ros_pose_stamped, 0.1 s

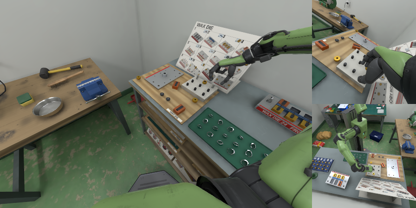R 520 -401 102, -10 15 -98, 75 66 2, 40, tips 15 19 125, 24 74 125, 7 74 125, -10 40 66. Base. Camera 126 -12 444, 63 -10 -77, -15 -99 0
pose: {position: {x: 0.5201, y: -0.4011, z: 0.1020}, orientation: {x: -0.409, y: -0.908, z: -0.047, w: 0.078}}
gripper: {position: 0.0399}
thumb: {thumb_x: 0.0146, thumb_y: 0.0190, thumb_z: 0.1247}
index: {index_x: 0.0238, index_y: 0.0741, index_z: 0.1251}
middle: {middle_x: 0.0067, middle_y: 0.0737, middle_z: 0.1254}
ring: {ring_x: -0.0100, ring_y: 0.0402, ring_z: 0.0656}
base: {forward: 0.0000, left: 0.0000, turn_left: 0.000}

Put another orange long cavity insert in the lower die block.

pose: {position: {x: 0.5203, y: -0.3996, z: 0.1028}, orientation: {x: -0.408, y: -0.909, z: -0.047, w: 0.079}}
gripper: {position: 0.0395}
thumb: {thumb_x: 0.0146, thumb_y: 0.0189, thumb_z: 0.1247}
index: {index_x: 0.0238, index_y: 0.0739, index_z: 0.1259}
middle: {middle_x: 0.0067, middle_y: 0.0733, middle_z: 0.1253}
ring: {ring_x: -0.0100, ring_y: 0.0406, ring_z: 0.0649}
base: {forward: 0.0000, left: 0.0000, turn_left: 0.108}
